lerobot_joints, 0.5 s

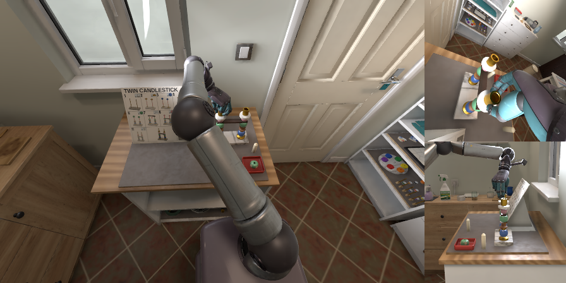R joints -37 55 -46 55 3 96 113, 610 65 227, 0 0 -100, -38 -93 0, 23, tips 15 27 124, 23 66 125, 6 64 124, -10 43 56, -22 42 51. Torso joints 704. Base. Head -4 52. Camera 18 150 753, 62 -5 -78, -7 -100 0
{"j1.pos": -36.6, "j2.pos": 55.3, "j3.pos": -45.6, "j4.pos": 55.3, "j5.pos": 2.7, "j6.pos": 96.1, "j7.pos": 113.0, "grip.pos": 24, "thumb_x.pos": 15.0, "thumb_y.pos": 26.8, "thumb_z.pos": 124.2, "index_x.pos": 23.1, "index_y.pos": 66.2, "index_z.pos": 125.1, "middle_x.pos": 5.7, "middle_y.pos": 63.6, "middle_z.pos": 124.1, "ring_x.pos": -10.0, "ring_y.pos": 42.7, "ring_z.pos": 56.2, "little_x.pos": -21.8, "little_y.pos": 41.7, "little_z.pos": 51.1, "t1.pos": 703.9, "forward.pos": 0.0, "left.pos": 0.0, "turn_left.pos": 0.0, "pan.pos": -4.1, "tilt.pos": 51.6}

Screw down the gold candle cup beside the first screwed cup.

{"j1.pos": -43.5, "j2.pos": 33.4, "j3.pos": -38.7, "j4.pos": 89.2, "j5.pos": -15.5, "j6.pos": 43.6, "j7.pos": 67.8, "grip.pos": 35, "thumb_x.pos": 14.1, "thumb_y.pos": 21.7, "thumb_z.pos": 124.2, "index_x.pos": 24.2, "index_y.pos": 71.0, "index_z.pos": 124.9, "middle_x.pos": 5.7, "middle_y.pos": 69.1, "middle_z.pos": 124.3, "ring_x.pos": -10.0, "ring_y.pos": 41.2, "ring_z.pos": 56.2, "little_x.pos": -21.2, "little_y.pos": 40.8, "little_z.pos": 51.8, "t1.pos": 703.8, "forward.pos": -0.2, "left.pos": 0.0, "turn_left.pos": 0.0, "pan.pos": -4.1, "tilt.pos": 51.6}
